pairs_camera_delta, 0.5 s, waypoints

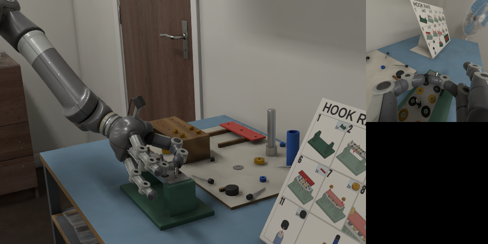R -12 95 1131, 80 45 -39, -54 27 -80, 5, tips 0 -17 158, 30 95 176, 0 12 161, -30 95 176. Base. Camera 540, -5 -95 -31

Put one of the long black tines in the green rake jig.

position x=+0 y=+0 z=+0 grip=+7 thumb thumb_x=+0 thumb_y=-4 thumb_z=+0 index index_x=+0 index_y=+0 index_z=+0 middle middle_x=+0 middle_y=+4 middle_z=+0 ring ring_x=+0 ring_y=+0 ring_z=+0
